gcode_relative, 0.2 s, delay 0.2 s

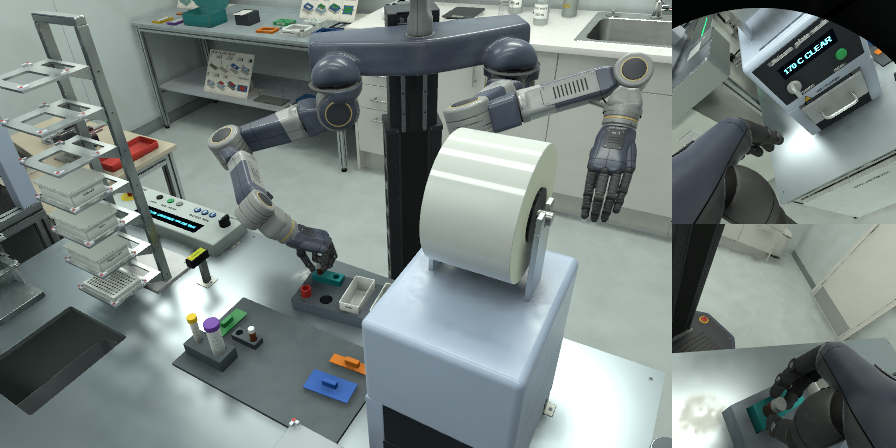R 315 -289 75, -3 5 -100, -18 98 5, 13, tips 15 31 124, 25 61 126, 6 57 125, -10 43 56, -22 42 51. L 462 269 305, 0 0 -100, -87 50 0, 96, tips 15 12 123, 21 -106 124, 4 -106 125, -13 -107 122, -28 -104 102. Base. Camera 1340 -207 898, -82 -2 -57, 3 100 -8

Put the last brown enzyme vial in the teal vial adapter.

T1 G91 G1 X0.0 Y0.0 Z0.0 A0.0 B0.0 C0.0 S27.3
T1 M100 (ring) 0.0 -0.4 2.5
T1 M100 (little) -0.2 -0.3 1.4
